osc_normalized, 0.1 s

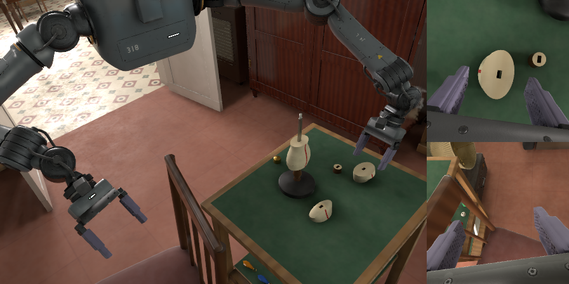R 531 -304 231, 67 30 -68, 41 -91 0, 94. L 576 439 73, 3 -45 -89, -100 -7 0, 77. Base. Camera 1032 -280 820, -71 31 -63, 49 86 -12

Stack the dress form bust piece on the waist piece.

[0.000, 0.000, 0.000, 0.000, 0.000, 0.000, -1.00, 0.004, -0.013, -0.047, 0.000, 0.000, 0.000, -0.63, 0.000, 0.000, 0.000]
